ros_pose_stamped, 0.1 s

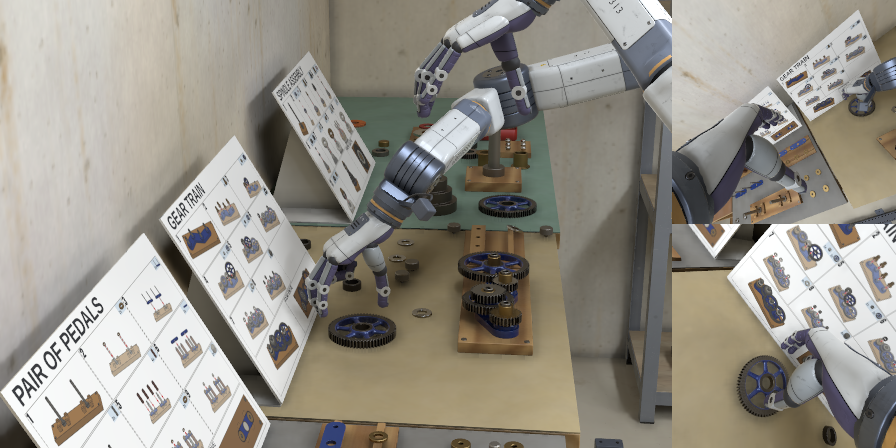R 623 114 56, 0 0 -100, 93 38 0, 80, tips 15 -1 125, 24 94 125, 6 94 125, -10 40 66, -22 39 59. L 440 337 418, 0 0 -100, -100 0 0, 96, tips 15 12 123, 21 -106 124, 4 -106 125, -13 -107 122, -28 -104 102. Base. Camera 415 1651 727, 14 -93 -33, -99 -14 -2
right_pose: {position: {x: 0.6227, y: 0.1136, z: 0.0555}, orientation: {x: 0.559, y: 0.829, z: -0.003, w: 0.000}}
right_gripper: {position: 0.0803}
right_thumb: {thumb_x: 0.0150, thumb_y: -0.0010, thumb_z: 0.1247}
right_index: {index_x: 0.0241, index_y: 0.0942, index_z: 0.1253}
right_middle: {middle_x: 0.0064, middle_y: 0.0945, middle_z: 0.1252}
right_ring: {ring_x: -0.0098, ring_y: 0.0397, ring_z: 0.0658}
right_little: {little_x: -0.0216, little_y: 0.0393, little_z: 0.0594}
left_pose: {position: {x: 0.4401, y: 0.3372, z: 0.4176}, orientation: {x: 0.707, y: -0.707, z: 0.000, w: 0.000}}
left_gripper: {position: 0.0960}
left_thumb: {thumb_x: 0.0151, thumb_y: 0.0120, thumb_z: 0.1231}
left_index: {index_x: 0.0211, index_y: -0.1057, index_z: 0.1242}
left_middle: {middle_x: 0.0040, middle_y: -0.1062, middle_z: 0.1253}
left_ring: {ring_x: -0.0125, ring_y: -0.1069, ring_z: 0.1215}
left_little: {little_x: -0.0281, little_y: -0.1044, little_z: 0.1022}
base: {forward: 0.0000, left: 0.0000, turn_left: 0.000}

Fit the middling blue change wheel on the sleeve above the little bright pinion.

right_pose: {position: {x: 0.6225, y: 0.1127, z: 0.0336}, orientation: {x: 0.555, y: 0.832, z: -0.003, w: 0.000}}
right_gripper: {position: 0.0805}
right_thumb: {thumb_x: 0.0151, thumb_y: -0.0014, thumb_z: 0.1246}
right_index: {index_x: 0.0241, index_y: 0.0947, index_z: 0.1252}
right_middle: {middle_x: 0.0063, middle_y: 0.0946, middle_z: 0.1252}
right_ring: {ring_x: -0.0099, ring_y: 0.0400, ring_z: 0.0650}
right_little: {little_x: -0.0212, little_y: 0.0391, little_z: 0.0588}
left_pose: {position: {x: 0.4400, y: 0.3370, z: 0.4173}, orientation: {x: 0.707, y: -0.707, z: 0.000, w: 0.000}}
base: {forward: 0.0000, left: 0.0001, turn_left: 0.000}
